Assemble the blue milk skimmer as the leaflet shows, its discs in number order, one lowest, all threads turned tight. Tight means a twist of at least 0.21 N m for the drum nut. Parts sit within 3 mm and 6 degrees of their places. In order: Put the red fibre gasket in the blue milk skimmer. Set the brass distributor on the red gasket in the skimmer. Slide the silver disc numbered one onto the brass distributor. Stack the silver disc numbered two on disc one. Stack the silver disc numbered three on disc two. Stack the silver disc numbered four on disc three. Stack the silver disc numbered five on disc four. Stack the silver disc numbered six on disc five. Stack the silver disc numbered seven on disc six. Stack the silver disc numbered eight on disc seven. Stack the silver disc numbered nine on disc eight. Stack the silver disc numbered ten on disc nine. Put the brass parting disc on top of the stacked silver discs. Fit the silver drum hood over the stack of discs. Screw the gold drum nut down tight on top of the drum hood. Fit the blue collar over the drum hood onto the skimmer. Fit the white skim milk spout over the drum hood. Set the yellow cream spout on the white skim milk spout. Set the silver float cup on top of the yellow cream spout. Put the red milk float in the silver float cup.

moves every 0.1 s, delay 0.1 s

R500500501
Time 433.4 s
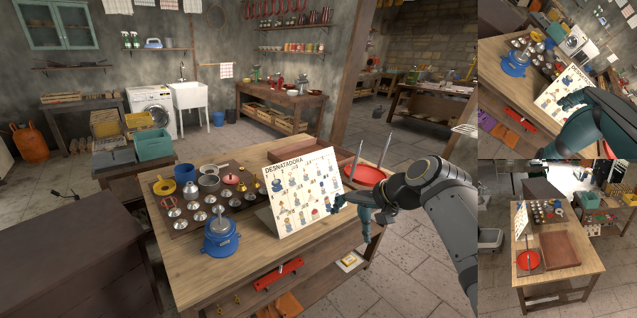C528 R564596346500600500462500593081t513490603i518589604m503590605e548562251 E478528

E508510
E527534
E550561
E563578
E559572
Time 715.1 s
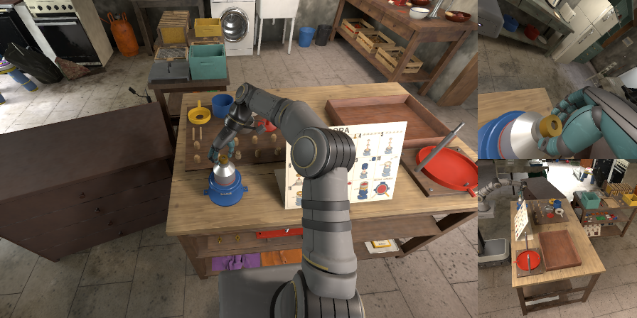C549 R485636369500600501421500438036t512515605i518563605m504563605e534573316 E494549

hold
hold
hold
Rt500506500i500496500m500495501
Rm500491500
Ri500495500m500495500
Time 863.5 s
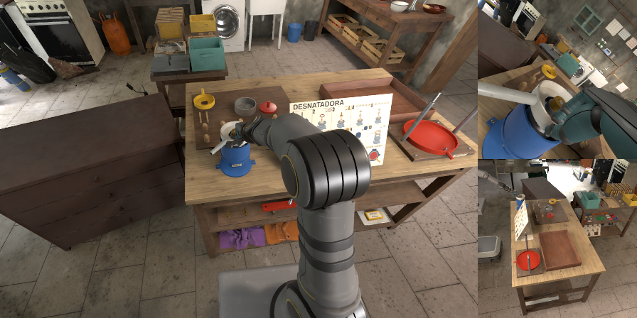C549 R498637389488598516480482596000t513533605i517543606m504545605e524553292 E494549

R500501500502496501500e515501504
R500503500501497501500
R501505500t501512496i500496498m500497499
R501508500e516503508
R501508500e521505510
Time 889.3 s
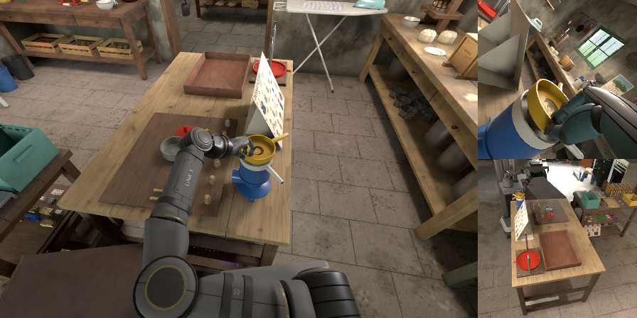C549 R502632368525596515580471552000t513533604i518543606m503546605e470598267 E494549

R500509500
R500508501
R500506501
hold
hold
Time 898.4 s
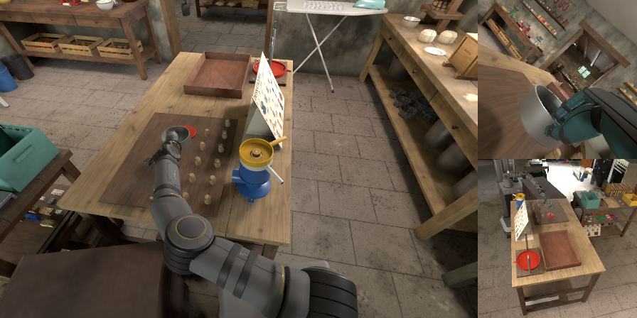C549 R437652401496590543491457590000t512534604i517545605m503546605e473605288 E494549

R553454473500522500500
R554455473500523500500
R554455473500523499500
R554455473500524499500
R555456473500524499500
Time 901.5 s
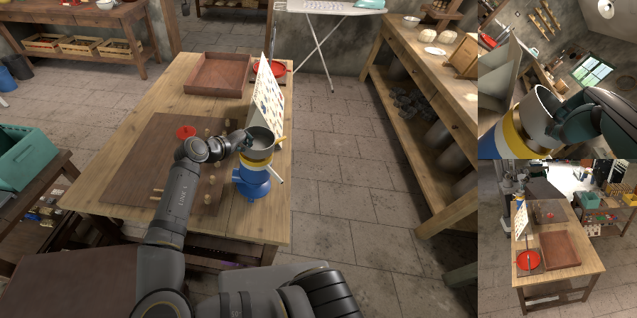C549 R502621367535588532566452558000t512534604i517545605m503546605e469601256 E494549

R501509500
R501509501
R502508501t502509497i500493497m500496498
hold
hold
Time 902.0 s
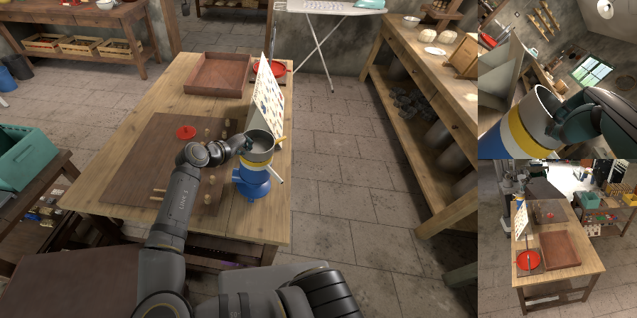C549 R502625367535588533566452558000t513534604i518545605m503546605e469603256 E494549

hold
R501501501t501507498i499495499m500497499
Rt500502499i500498499m500499499
Rt500499500i500500499m500501500
Rt500498500i500501500m500501500
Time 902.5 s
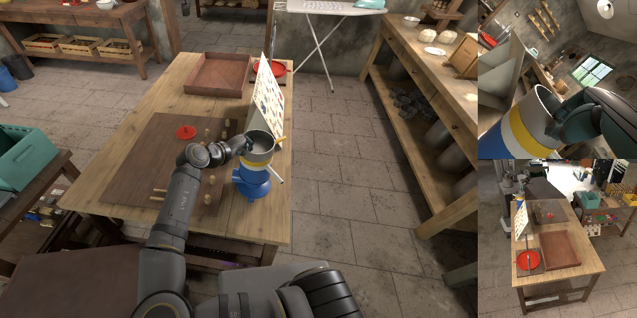C549 R502625367535588533566452558000t513533604i518546606m503547605e469604256 E494549

Rt500498500i500502500m500502500
Rt500498500i500502500m500502500
Rt500494500i500505500m500505500
Rt500494500i500506500m500505500
hold
hold
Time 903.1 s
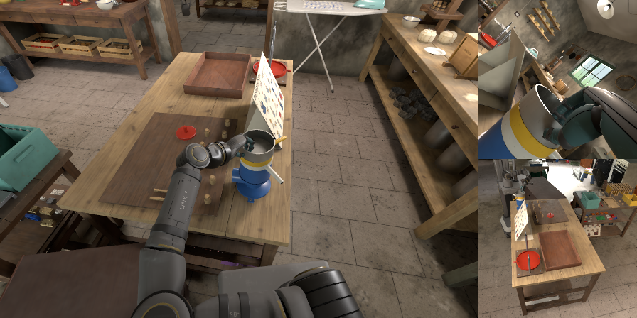C549 R502626367535588533566452558011t512527604i518551605m503552605e469604256 E494549

R501498500
R501490500
R501479500
R501467501
R502459503
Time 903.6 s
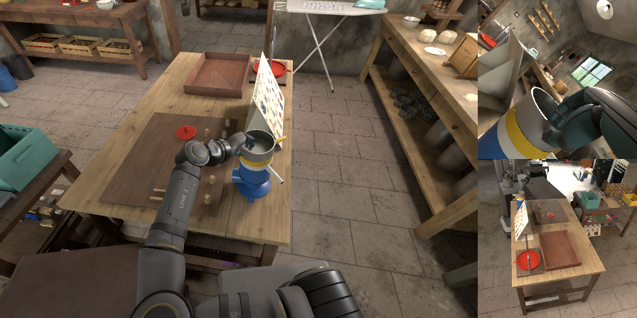C549 R502622367535588533566452558016t512525604i518553605m503554605e469603256 E494549

R506455509500498500500e503480510
R512455518500496500500
R521464532501493500500
R529475545501491500500
R534486554501489500500
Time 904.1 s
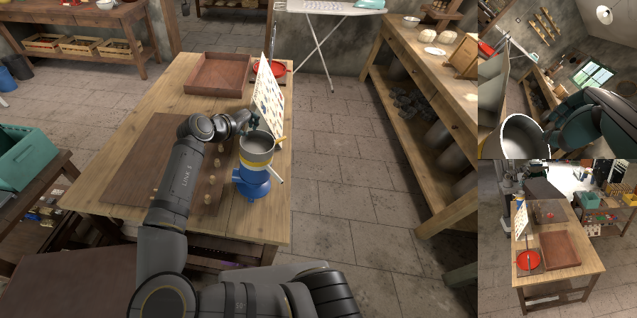C549 R506605373533588535563452561016t512525604i518553605m503554605e471594261 E494549

R537494558500488500500
R538498559500487500500
R538499559501487500500
R537499559501487500500
R536499557501487501500
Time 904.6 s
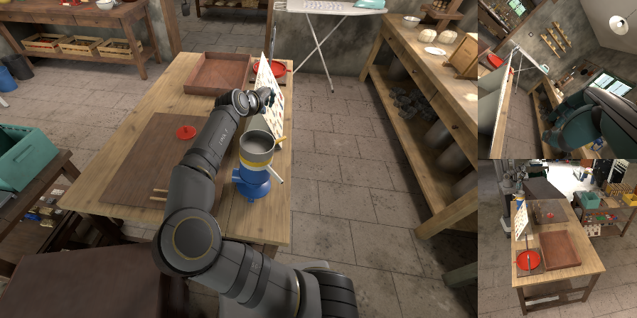C549 R520603396528588539552452571016t512525604i518553605m503554605e478581279 E494549

R531499548501489501500
R524499537501491501500
R515499522
R507500511
hold
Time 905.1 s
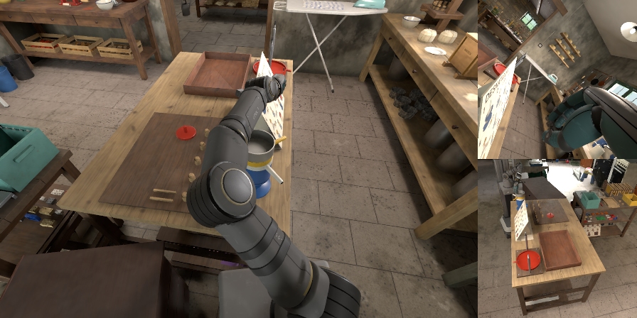C549 R530603412522588542543452576016t512525604i518553605m503554605e491574295 E494549

hold
hold
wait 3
B500496503
B501490509
B502481516
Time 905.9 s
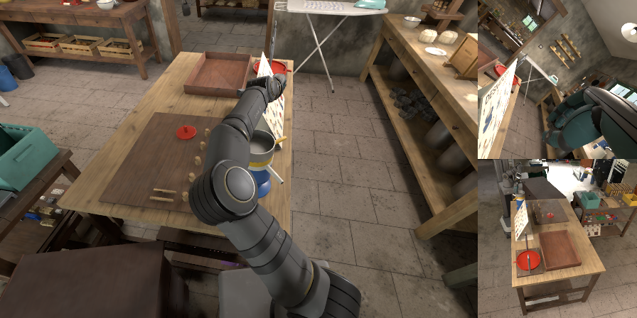C549 R530603413522588543543452576016t512525604i518553605m503554605e492573296 E494549

R503500501 B503473523
B504465530
B505458536
B506451542
B507445547
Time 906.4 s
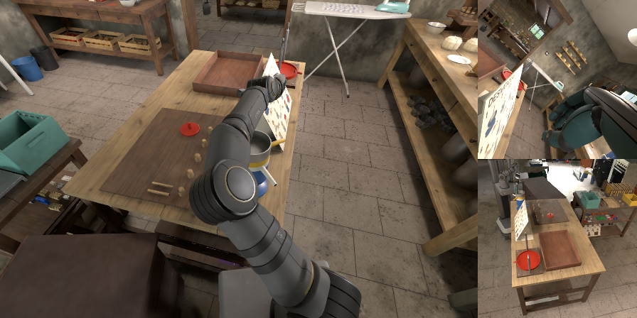C549 R530603413522588543543452576016t512525604i518553605m503554605e490573296 E494549

B508440552
B509435556
B510431560
B510428563
B510426564
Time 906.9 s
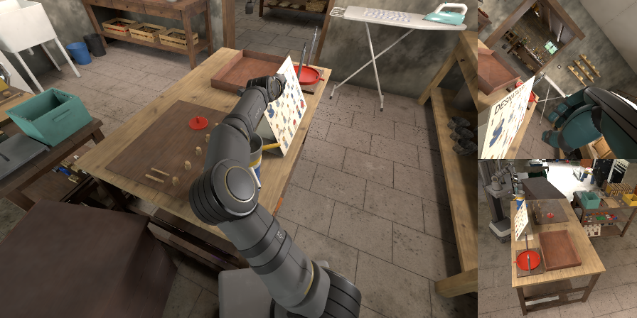C549 R530603413522588543543452576016t512525604i518553605m503554605e489573296 E494549

B511425565
B511424566
B511424566
B511425565
B511428562
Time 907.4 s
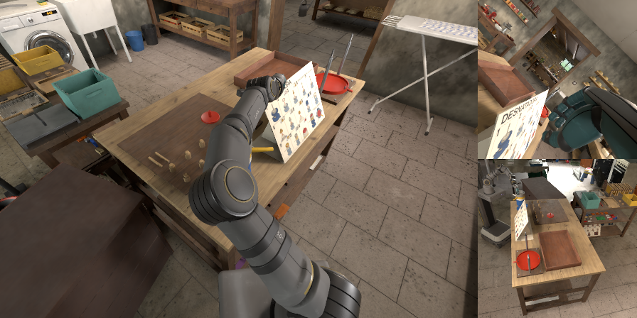C549 R530603413522588543543452576016t512525604i518553605m503554605e489573296 E494549

B510431560
B509435556
B508439553
B507445548
B506451543
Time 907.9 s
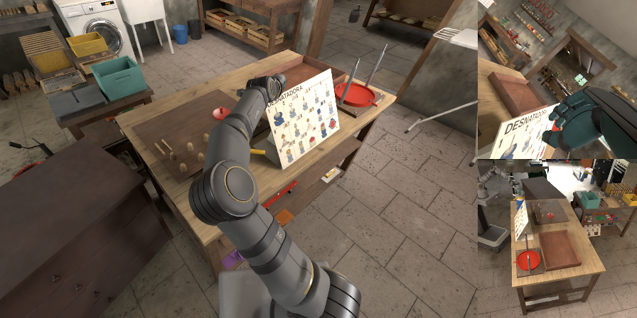C549 R530603413522588543543452576016t512525604i518553605m503554605e489573296 E494549

B505458536
B504465530
B503472524
B502480517
B501488510
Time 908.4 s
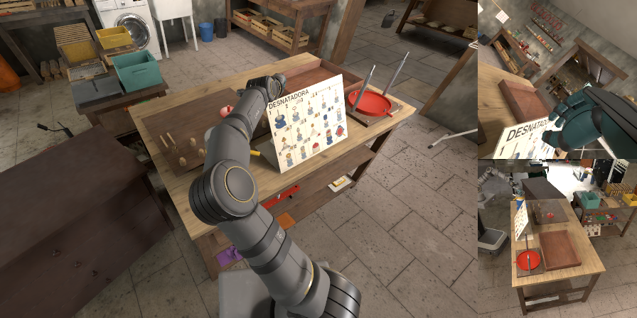C549 R530603413522588543543452576016t512525604i518553605m503554605e490573296 E494549

hold
B500496502
B500492504
B499486506
B499480509
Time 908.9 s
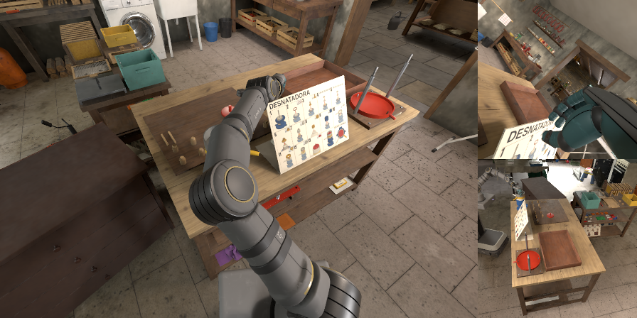C549 R530603413522588543543452576016t512525604i518553605m503554605e491573296 E494549

B499475511
B499470514
B498465515
B498459518
B499455520
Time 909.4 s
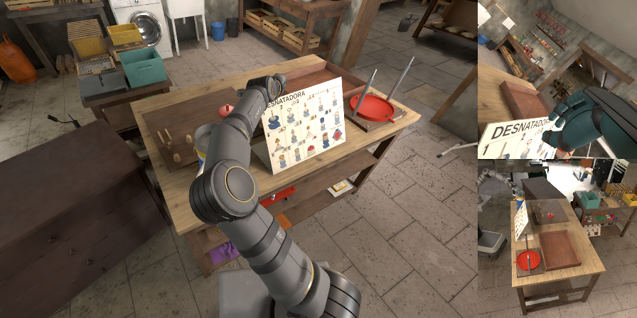C549 R530603413522588543543452576016t512525604i518553605m503554605e490573296 E494549

B499450522
B498446524
B498442526
B498439527
B498435529
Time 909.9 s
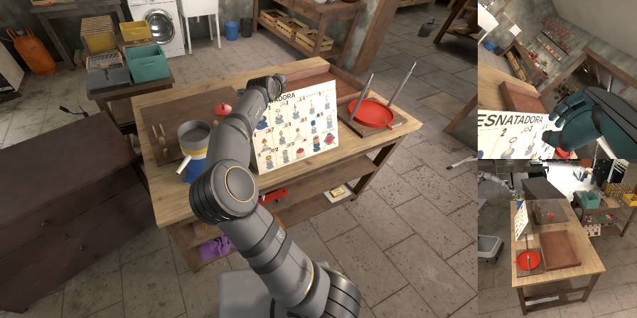C549 R530603413522588543543452576016t512525604i518553605m503554605e489573296 E494549

B498432530
B498429532
B498427533
B498425534
B498423534
